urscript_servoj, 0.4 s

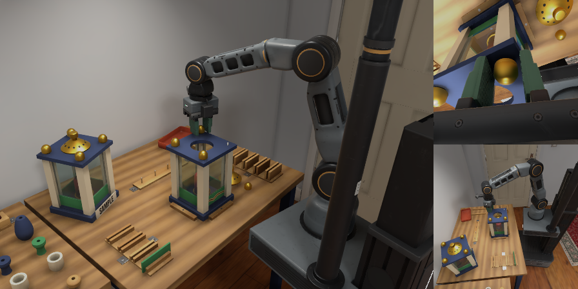R joints -22 13 98 0 69 -152, 460 162 1001, 0 1 -100, -11 -99 -1, 33. Torso joints 414. Base. Camera -392 776 1516, 69 -55 -48, -61 -79 2
servoj([-0.3816, 0.2217, 1.7146, 0.0058, 1.2043, -2.6547])
rq_move(165)
set_torso([0.414])
set_base([0.000, 0.000, 0.0000])

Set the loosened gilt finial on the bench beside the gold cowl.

servoj([-0.3830, 0.2198, 1.7179, 0.0033, 1.1992, -1.7993])
set_base([0.000, 0.000, -0.0003])
